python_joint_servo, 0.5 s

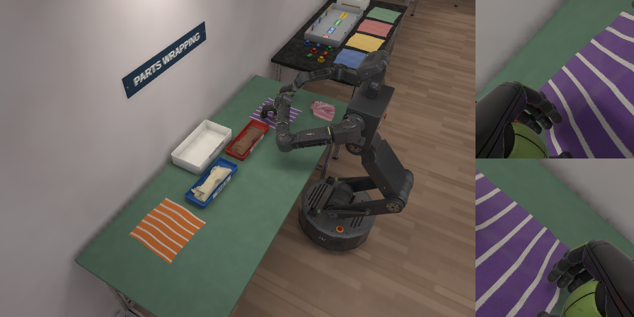R joints 69 37 -70 105 44 -81 61, 542 -118 44, 0 2 -100, 100 5 0, 37, tips 15 21 124, 21 73 125, 4 73 125, -13 74 122, -28 75 109. L joints 71 30 -73 100 44 -79 56, 547 74 43, 0 0 -100, -98 17 0, 36, tips 15 -22 124, 21 -73 125, 4 -74 125, -13 -74 122, -28 -76 109. Torso joints 342. Base. Camera -159 1555 1407, 37 -58 -73, -85 -53 -1
right.servo_j([1.207, 0.638, -1.227, 1.825, 0.763, -1.412, 1.062])
right.gripper.move(0.037)
right.move_thumb(0.015, 0.021, 0.124)
right.move_index(0.021, 0.073, 0.125)
right.move_middle(0.004, 0.073, 0.125)
right.move_ring(-0.013, 0.074, 0.122)
right.move_little(-0.028, 0.075, 0.109)
left.servo_j([1.240, 0.532, -1.266, 1.754, 0.772, -1.381, 0.984])
left.gripper.move(0.036)
left.move_thumb(0.015, -0.022, 0.124)
left.move_index(0.021, -0.073, 0.125)
left.move_middle(0.004, -0.074, 0.125)
left.move_ring(-0.013, -0.074, 0.122)
left.move_little(-0.028, -0.076, 0.109)
torso.move(0.342)
base.move(0.000, 0.000, 0.000)

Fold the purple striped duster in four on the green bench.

right.servo_j([1.223, 0.631, -1.270, 1.820, 0.754, -1.405, 1.070])
right.move_thumb(0.015, 0.021, 0.125)
right.move_middle(0.004, 0.073, 0.126)
right.move_ring(-0.013, 0.073, 0.122)
left.servo_j([1.229, 0.533, -1.271, 1.752, 0.762, -1.370, 0.985])
left.gripper.move(0.037)
left.move_thumb(0.015, -0.021, 0.124)
left.move_middle(0.004, -0.073, 0.125)
left.move_ring(-0.013, -0.073, 0.122)
left.move_little(-0.027, -0.075, 0.109)
